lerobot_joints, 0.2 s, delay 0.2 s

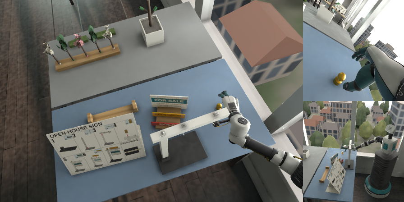R joints 1 52 83 -11 -52 79, 459 -674 857, 25 -39 -89, 47 -75 47, 76, tips 15 1 124, 24 92 126, 6 92 125, -10 40 66, -22 39 59. Torso joints 301. Base. Camera 470 -88 1891, 30 -36 -88, -87 -48 -9
{"j1.pos": 1.5, "j2.pos": 51.9, "j3.pos": 82.5, "j4.pos": -11.3, "j5.pos": -52.5, "j6.pos": 79.2, "grip.pos": 79, "thumb_x.pos": 14.9, "thumb_y.pos": 1.4, "thumb_z.pos": 124.3, "index_x.pos": 23.6, "index_y.pos": 92.1, "index_z.pos": 125.7, "middle_x.pos": 6.0, "middle_y.pos": 92.5, "middle_z.pos": 125.4, "ring_x.pos": -9.9, "ring_y.pos": 40.3, "ring_z.pos": 65.7, "little_x.pos": -21.7, "little_y.pos": 39.3, "little_z.pos": 59.4, "t1.pos": 301.3, "forward.pos": 0.0, "left.pos": 0.0, "turn_left.pos": 0.0}

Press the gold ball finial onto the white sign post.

{"j1.pos": 5.1, "j2.pos": 46.9, "j3.pos": 74.4, "j4.pos": -16.7, "j5.pos": -46.4, "j6.pos": 79.0, "grip.pos": 55, "thumb_x.pos": 14.9, "thumb_y.pos": 13.4, "thumb_z.pos": 124.3, "index_x.pos": 23.6, "index_y.pos": 79.9, "index_z.pos": 125.8, "middle_x.pos": 6.0, "middle_y.pos": 84.1, "middle_z.pos": 125.5, "ring_x.pos": -9.3, "ring_y.pos": 40.3, "ring_z.pos": 65.7, "little_x.pos": -21.5, "little_y.pos": 39.4, "little_z.pos": 59.5, "t1.pos": 301.2, "forward.pos": 0.0, "left.pos": -0.1, "turn_left.pos": 0.0}
